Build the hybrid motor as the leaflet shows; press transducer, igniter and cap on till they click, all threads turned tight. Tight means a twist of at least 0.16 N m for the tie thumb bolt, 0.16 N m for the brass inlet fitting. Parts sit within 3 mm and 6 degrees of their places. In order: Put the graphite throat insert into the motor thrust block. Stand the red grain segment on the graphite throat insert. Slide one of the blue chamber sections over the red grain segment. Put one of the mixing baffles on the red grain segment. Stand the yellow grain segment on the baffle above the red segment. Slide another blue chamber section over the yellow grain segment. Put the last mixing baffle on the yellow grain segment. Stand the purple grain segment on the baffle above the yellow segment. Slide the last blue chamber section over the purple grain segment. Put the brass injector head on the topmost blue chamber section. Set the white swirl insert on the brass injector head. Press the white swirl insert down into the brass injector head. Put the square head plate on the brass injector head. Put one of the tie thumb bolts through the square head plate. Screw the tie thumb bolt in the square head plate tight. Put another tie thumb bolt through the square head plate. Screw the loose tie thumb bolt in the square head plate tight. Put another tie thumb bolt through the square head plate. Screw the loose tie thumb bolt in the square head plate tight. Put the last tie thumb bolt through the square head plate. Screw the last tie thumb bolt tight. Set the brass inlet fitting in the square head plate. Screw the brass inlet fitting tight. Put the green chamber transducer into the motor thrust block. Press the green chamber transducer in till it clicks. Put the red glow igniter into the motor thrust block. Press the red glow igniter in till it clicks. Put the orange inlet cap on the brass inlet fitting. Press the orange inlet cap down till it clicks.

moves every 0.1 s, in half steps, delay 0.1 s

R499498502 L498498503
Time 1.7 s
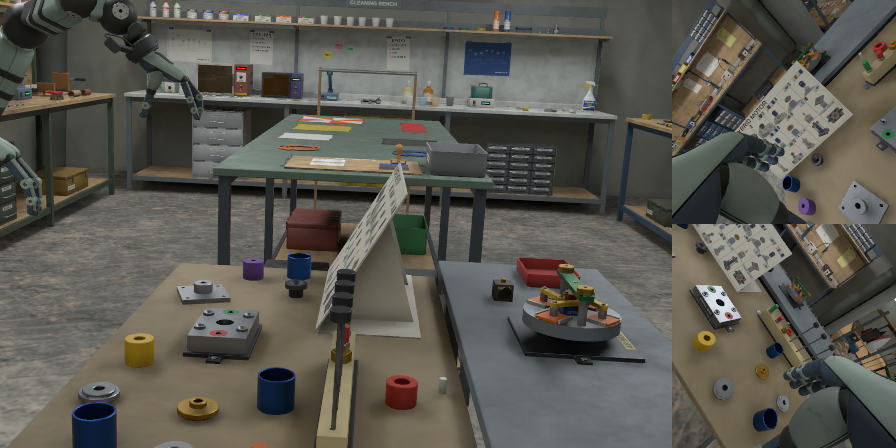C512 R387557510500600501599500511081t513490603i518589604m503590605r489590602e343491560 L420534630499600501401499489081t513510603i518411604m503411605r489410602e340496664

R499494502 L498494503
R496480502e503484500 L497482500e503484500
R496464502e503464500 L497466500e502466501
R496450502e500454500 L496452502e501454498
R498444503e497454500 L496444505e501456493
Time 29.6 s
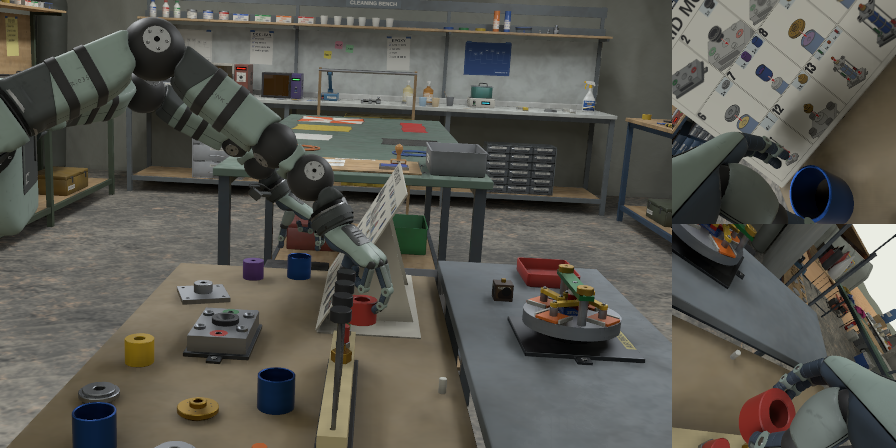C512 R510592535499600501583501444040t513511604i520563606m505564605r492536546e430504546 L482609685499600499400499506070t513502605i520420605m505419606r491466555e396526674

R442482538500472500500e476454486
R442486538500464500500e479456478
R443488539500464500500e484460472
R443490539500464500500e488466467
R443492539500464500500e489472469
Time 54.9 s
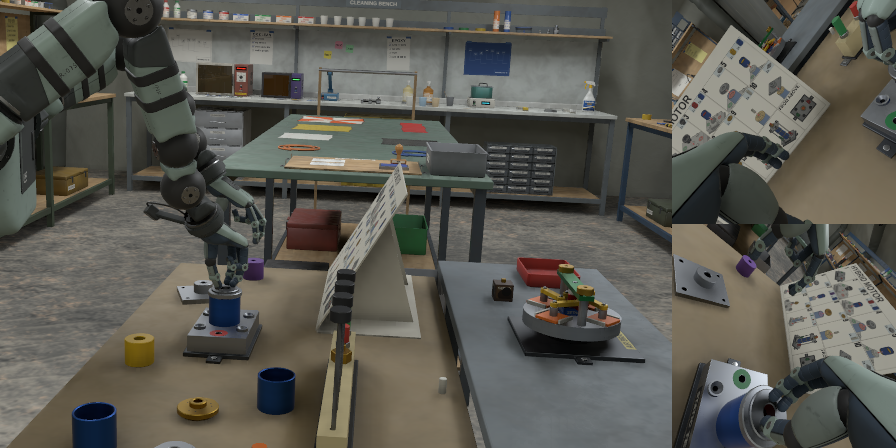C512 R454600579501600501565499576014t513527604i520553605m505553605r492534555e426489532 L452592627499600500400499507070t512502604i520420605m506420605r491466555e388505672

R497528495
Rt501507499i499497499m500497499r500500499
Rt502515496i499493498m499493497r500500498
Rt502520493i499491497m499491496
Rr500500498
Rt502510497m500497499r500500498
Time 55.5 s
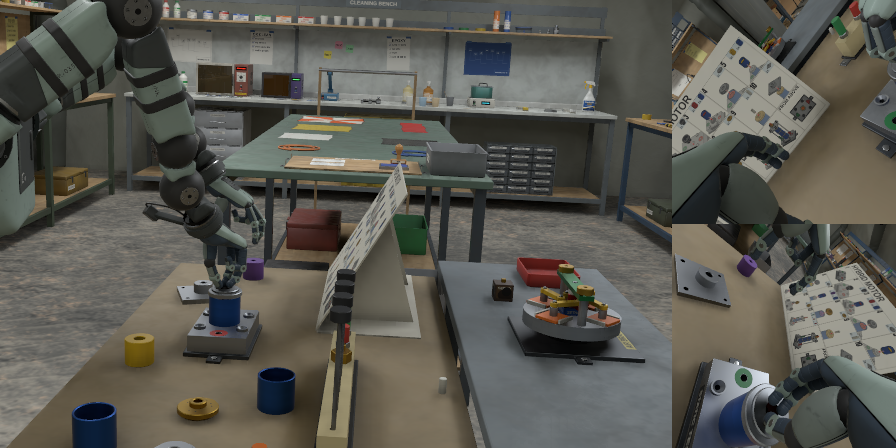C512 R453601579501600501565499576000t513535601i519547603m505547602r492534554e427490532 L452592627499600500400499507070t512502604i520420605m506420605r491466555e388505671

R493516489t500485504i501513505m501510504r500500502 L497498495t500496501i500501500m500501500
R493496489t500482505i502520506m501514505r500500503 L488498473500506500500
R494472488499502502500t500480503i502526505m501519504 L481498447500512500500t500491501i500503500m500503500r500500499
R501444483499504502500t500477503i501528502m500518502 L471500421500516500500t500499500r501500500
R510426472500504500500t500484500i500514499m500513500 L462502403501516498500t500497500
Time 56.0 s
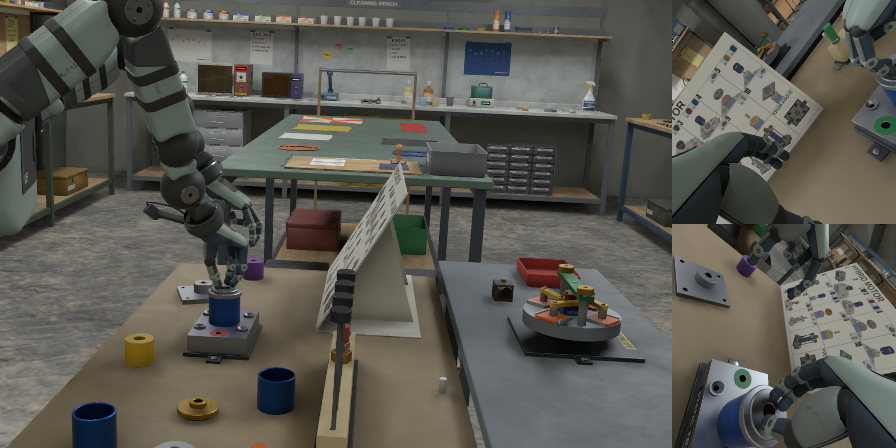C512 R453599579500600501566499575021t512524604i520560606m505557605r492534555e425488531 L450592622499600500401499511064t512498605i520421605m506421605r491466555e390504670

R521444445500504500500t500487500i499506499m500510500 L456504394500516500500t500503499
R533474419500504500500t500489500i499503500m500509500 L457504390500516500500e558486424
R541496407500504500500t500489500i500506500m500510500 L462506391500516500500r499500500
R543504407t500491500i500506500m500509500 L460508392500516500500t500501500
R541508407500504500500 L458510395500516500500
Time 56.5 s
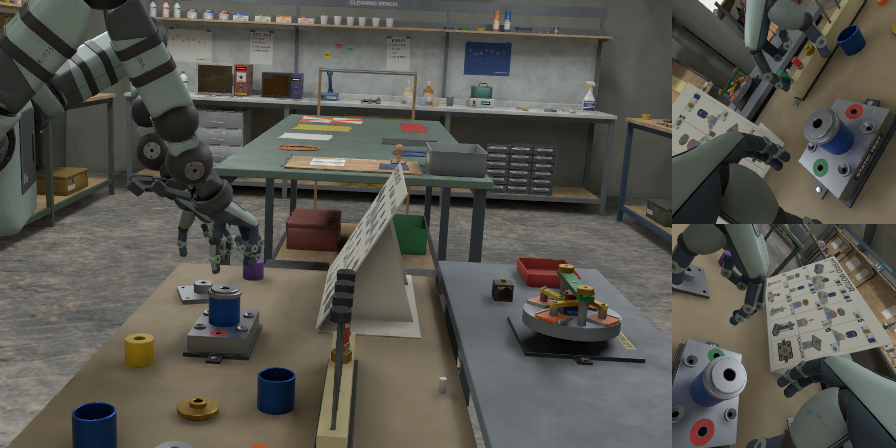C512 R459588566500600500568500573057t512505605i520575605m505573606r492534555e421481514 L441593598500600500403499525063t512498604i520423605m506423605r492466555e403499651

R538510407 L457510397500516500500
R538514407500504500500 L457512397500516500500
R541516410 L458516395500516500500e526510390
R540520411500504500500 L460522396500516500500e522522392
R538522413500504500500 L462530406500514500500
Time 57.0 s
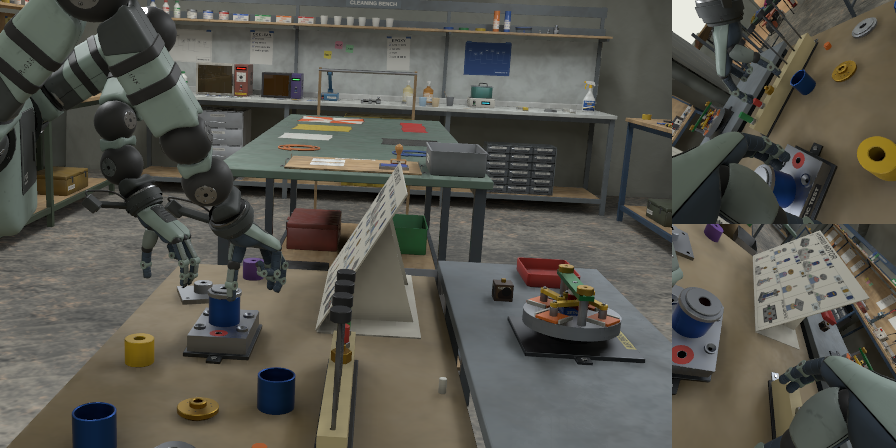C512 R471592538500600501571499571070t512498605i520580605m505580605r492534555e423485496 L429597568499600501408499540063t512499604i520423605m506423605r491466555e412497621

R537528415500504500500 L471544434498514499500
R535534421 L481556462498516499500
R524546447500504500500 L493550487500514500500
R511556476 L497538500500512500500
R503548492500504500500 L499520504498508499500
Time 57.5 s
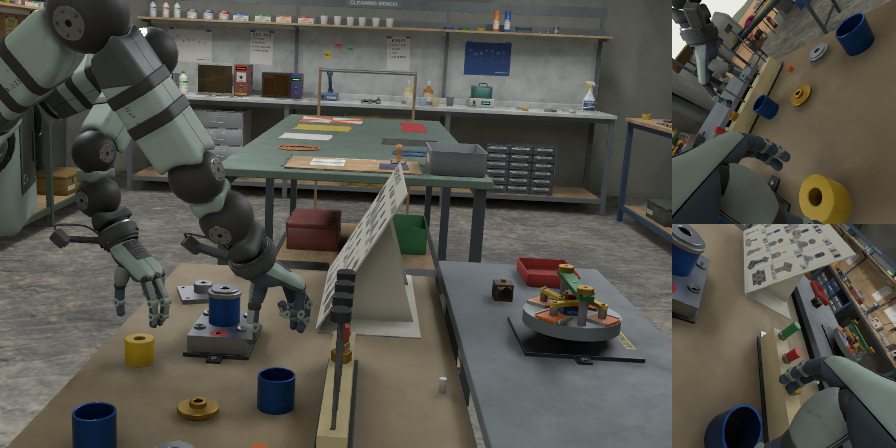C512 R480601517499600501573499568070t512498605i520580605m505580605r492534555e427495484 L423608552499600501415499552063t512499604i520423605m506423605r491466555e417507604

R500532500
R496514502
hold
hold
R499498502
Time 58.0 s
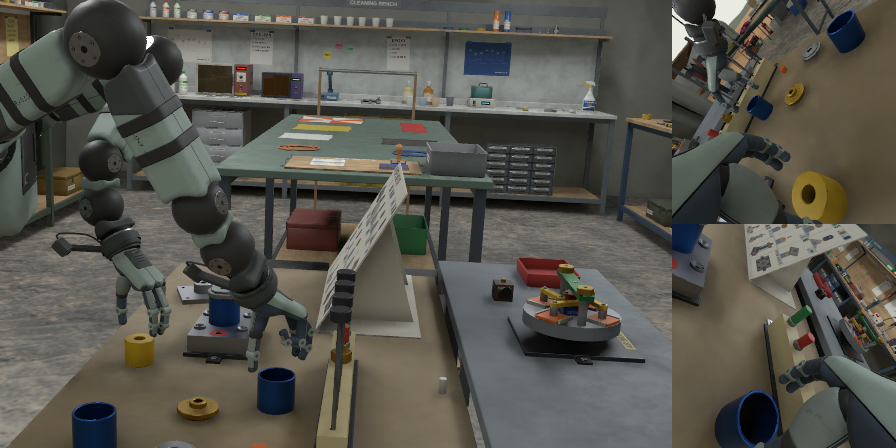C512 R481609516499600502574499567070t512498605i520580605m505580605r492534555e431501483 L423611552500600501416500555063t512499604i520423605m506423605r491466555e418509606

hold
hold
R498498503
R498498506 L496500505
hold
hold
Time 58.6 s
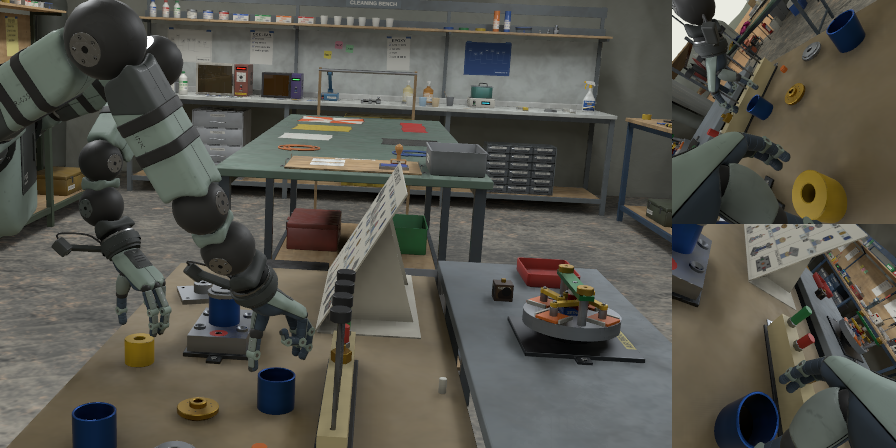C512 R481609517499600502574499567070t512498605i520580605m505580605r492534555e431501483 L423611553500600501416500555063t512499604i520423605m506423605r491466555e418509606

L497498500
hold
L497504500t500497500i500503500m500503500
L496514502t500495500i500504500m500505500e511524512
R499498502 L496524502t500495500i500504500e518540519
L499528502500500500500t500495500i500505500m500505500e516542515
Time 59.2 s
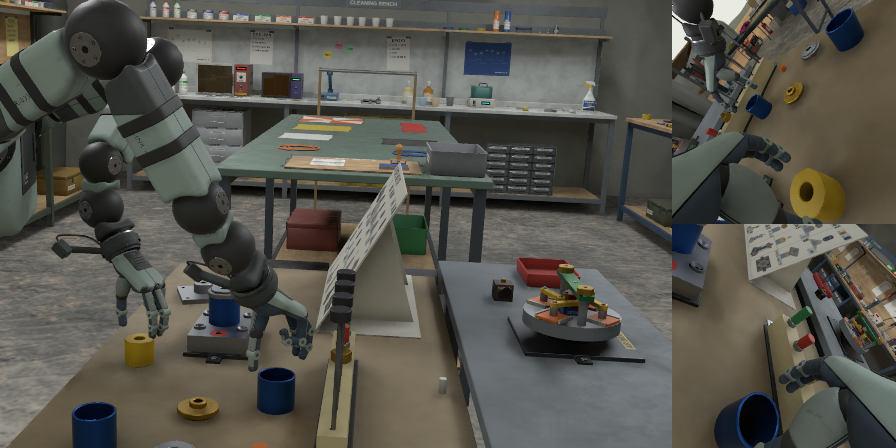C512 R481609517499600502574499567070t512498605i520580605m505580605r492534555e431501484 L422612553500600501417499555059t512496604i520425605m506425605r491466555e419511606

L499526502t500495500i500505500m500505500e511534509
L497520500500500500500t500495500i500505500m500505500e508526506
L496512502t500496500i500505500m500505500e503510502
L496506502t500496500i500505500m500505500
Lt500496500i500505500m500505500
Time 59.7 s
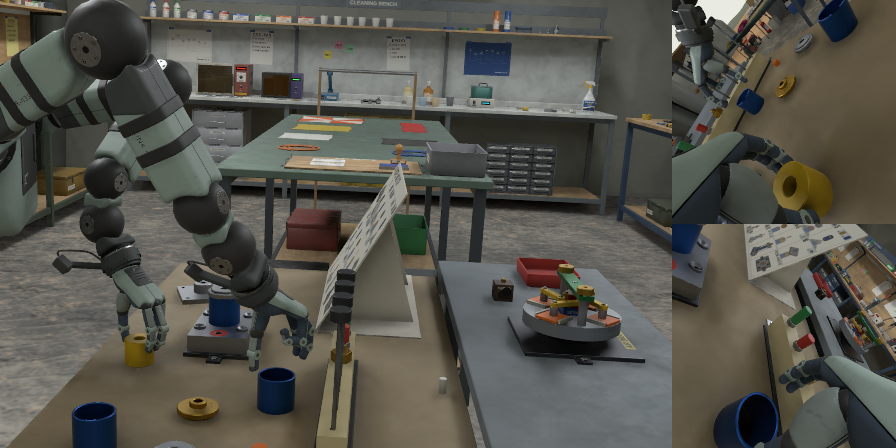C512 R481609517499600501574499567070t512498605i520580605m505580605r492534555e431501484 L422618553499600501417499555045t513490604i520432605m506432606r491466555e422519608

Lt500498500i500501500m500501500
Lt501492499i499503499m500503499r500500499
Lt501485498i499505499m500505498r500500497
Lt501483498i499507499m500507498
Lt501483497i499509499m500509498
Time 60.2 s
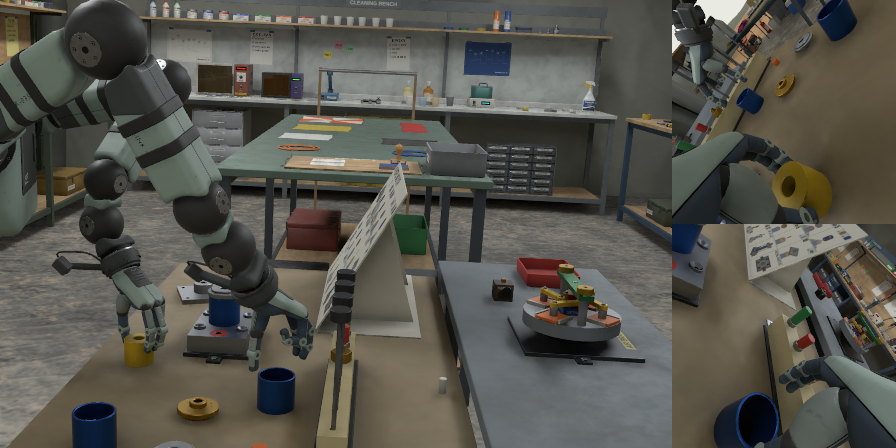C512 R481609517499600502574499567070t512498605i520580605m505580605r492534555e431501484 L422619553499600501417499555041t513488604i520434605m506434605r491466554e422519608

Lr500500498
Lr500500498
Lr500500498
hold
Lr500499498
hold
L499488502
L502468504r500499498
L510446510
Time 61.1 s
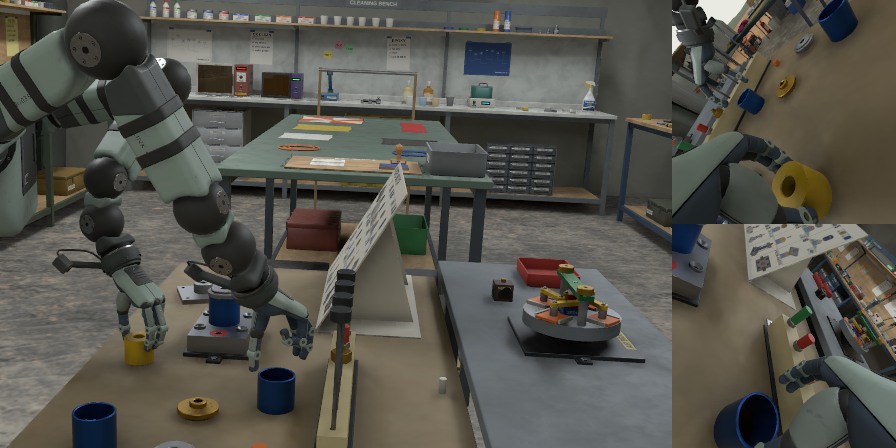C512 R481609517499600502574499567070t512498605i520580605m505580605r492534555e431501484 L423617553499600501417499555040t513488604i520435605m506435605r491465549e421519608

L523430523
L537422534e475432570
L546426544e471442584
L553434549e470458589
L557440553e470470586
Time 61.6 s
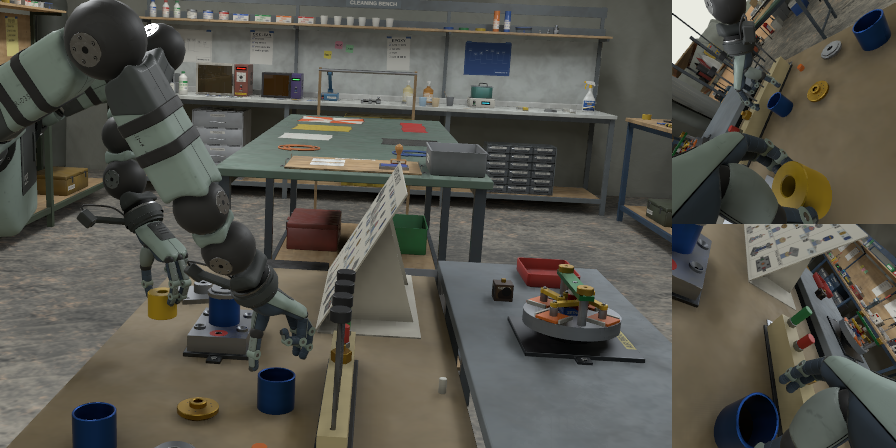C512 R481609517499600502574499567070t512498605i520580605m505580605r492534555e431501484 L432599561499600501417499555040t513488604i520435605m506435605r491464547e416504621

L561446556
L562454560
L559468557
L556488552
L542508541
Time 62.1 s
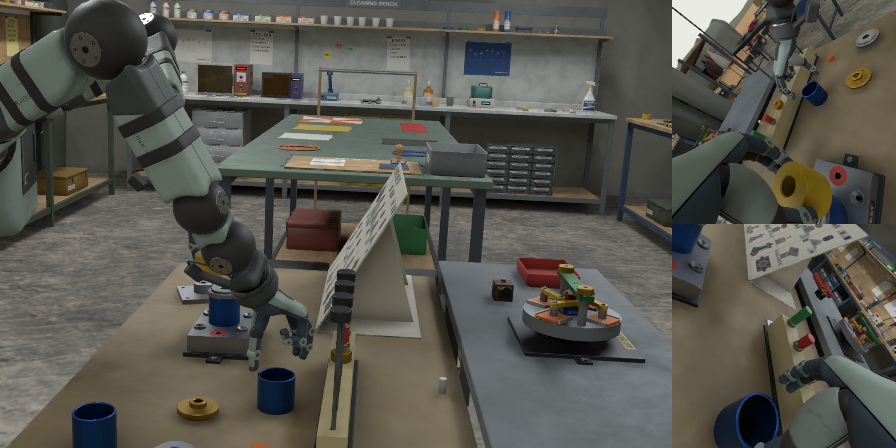C512 R481609517499600501574499567070t512498605i520580605m505580605r492534555e431501484 L447588573499600501417499555040t513488604i520435605m506435605r491464547e409499641

L521520522
L507518508
L500510503
L496502502500500500500
hold
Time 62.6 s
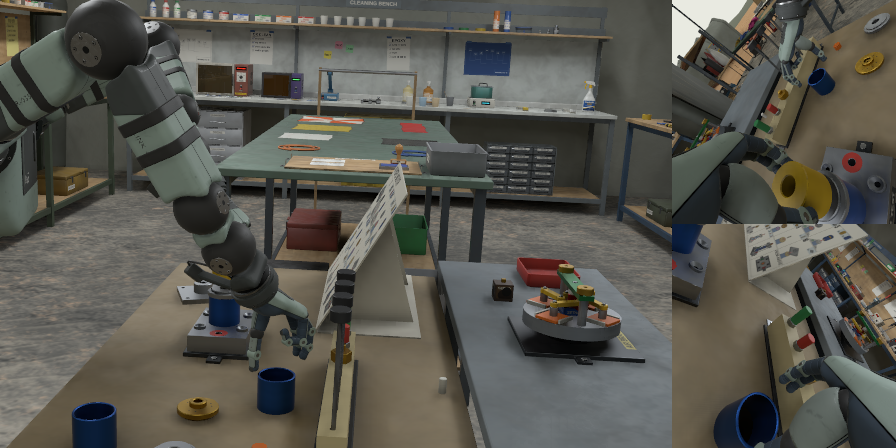C512 R481609517499600502574499567070t512498605i520580605m505580605r492534555e431501483 L453592579499600501417499555040t513488604i520435605m506435605r491464547e409502645

hold
L499498502
L499502502
L497504500499500502500t500484497i500508499r500499499
L497504500
L499504502
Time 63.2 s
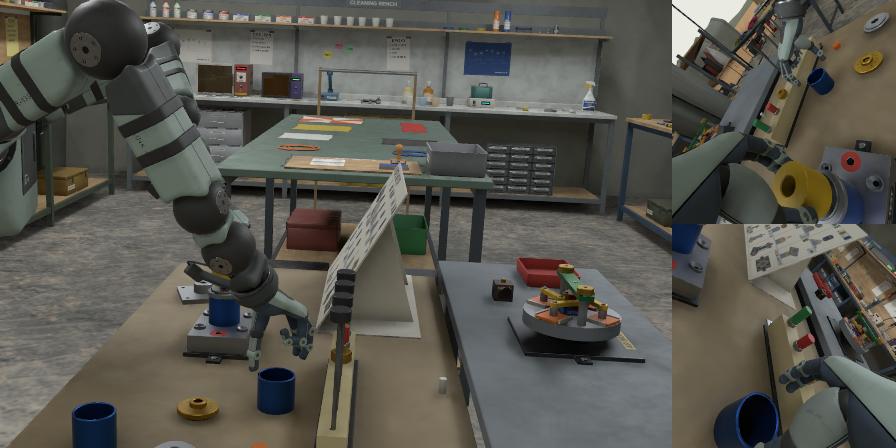C512 R481609517499600502574499567070t512498605i520580605m505580605r492534555e431501483 L453592579499600500417499555040t513488604i520435605m506435605r491464547e409503645

L499508502
L497508500
L497506500
hold
hold
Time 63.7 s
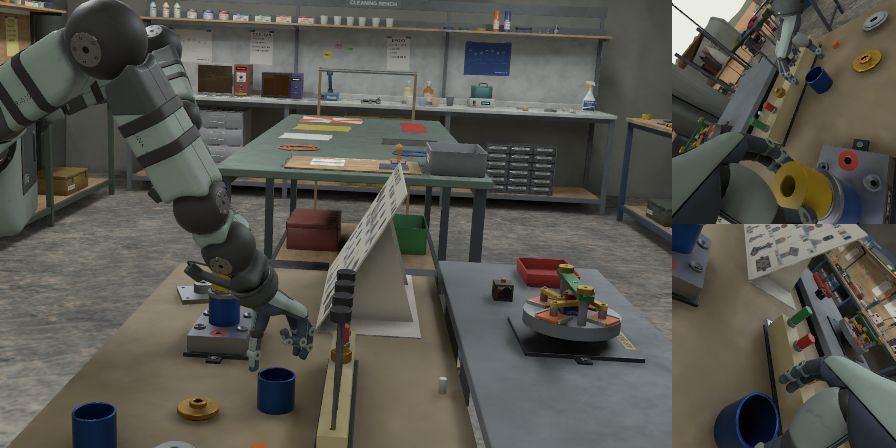C512 R481609517499600501574499567070t512498605i520580605m505580605r492534555e431501484 L453594579498600500417498555040t512488604i521435605m506435605r491463546e410504645

R496506499t500501500i500499500m500499500 Lt501487498i499506499m499507498
R494516498498500499500t500504500i500495500m500495500 Lt500495500i500502500m500503500
R496524499 Lt500501500i500499500m500499500
R497524500t500504500i500495500m500495500 L496496502
R497520500t500504500i500495500m500495500 Li500499500m500499500
